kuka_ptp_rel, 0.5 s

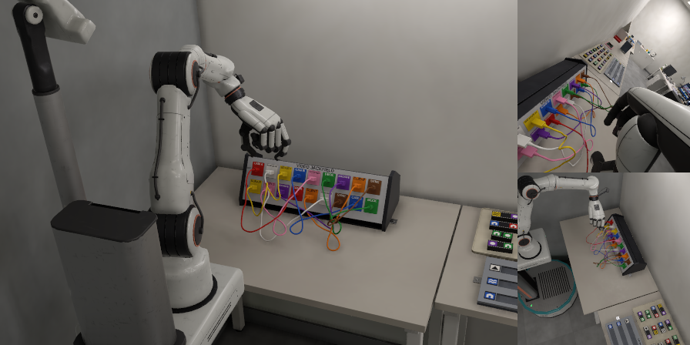R joints -13 22 94 -65 97 84, 600 -11 264, -8 0 -100, -3 -100 0, 37, tips 21 26 166, 21 107 167, 9 62 105, -14 57 94, -30 55 84. Torso joints 547. Base. Camera -962 -686 1178, 79 36 -50, 37 -93 -7

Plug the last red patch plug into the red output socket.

END
